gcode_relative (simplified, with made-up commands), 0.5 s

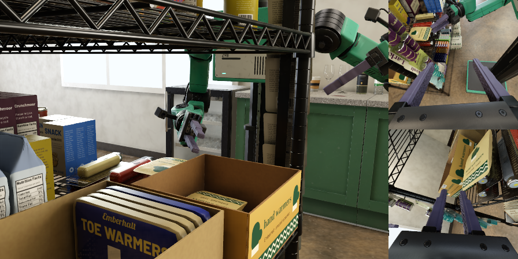R 410 3 101, 73 67 -11, 13 -30 -94, 26. L 266 262 231, 16 -77 -62, -98 -17 -4, 80. Camera 1105 438 291, -83 -53 -19, -54 84 1

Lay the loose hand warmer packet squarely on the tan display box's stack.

T1 G91 G1 X10.0 Y-8.2 Z-32.2 A14.7 B6.5 C2.5 S26.0
T2 G91 G1 X-0.2 Y0.5 Z-0.1
